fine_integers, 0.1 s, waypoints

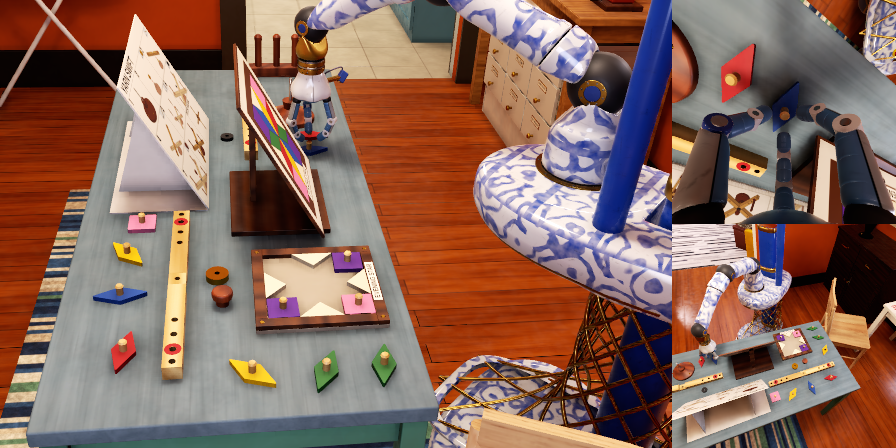R 651 58 48, 0 -1 -100, -74 67 0, 33, tips 0 -24 146, 21 12 146, -21 12 146. Base. Camera -387 1296 834, 51 -67 -54, -78 -63 4
65110,5818,4788,12783,-28611,136,3254,0,-2421,14624,2117,1225,14649,-2101,1188,14621,0,0,0

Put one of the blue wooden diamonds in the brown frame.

65102,5767,4170,12789,-28609,107,3023,0,-2221,14624,1917,1125,14649,-1901,1089,14621,0,0,0
